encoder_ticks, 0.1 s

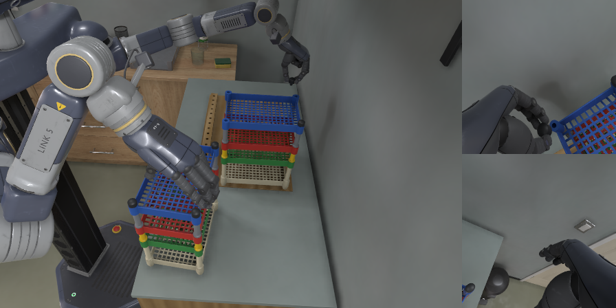R joints 29 102 -37 71 56 -113 27, 561 -209 524, 0 0 -100, 100 0 0, 96, tips 15 -12 123, 21 106 124, 4 106 125, -13 107 122, -28 104 102. L joints 44 99 -68 44 73 -76 13, 675 423 391, -1 -1 -100, -97 -24 1, 14, tips 16 -29 124, 24 -59 126, 7 -59 125, -11 -43 56, -22 -42 51. Torso joints 643. Base. Camera 733 -520 945, -19 68 -71, 95 30 4
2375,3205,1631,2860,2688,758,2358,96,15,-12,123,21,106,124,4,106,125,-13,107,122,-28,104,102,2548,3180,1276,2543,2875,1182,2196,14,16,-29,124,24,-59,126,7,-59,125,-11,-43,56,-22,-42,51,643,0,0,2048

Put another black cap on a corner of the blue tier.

2374,3207,1632,2860,2689,756,2359,96,15,-12,123,21,106,124,4,106,125,-13,107,122,-28,104,102,2515,3170,1259,2484,2864,1223,2173,0,17,-41,121,23,-52,124,6,-54,124,-10,-43,56,-22,-41,52,643,0,0,2048
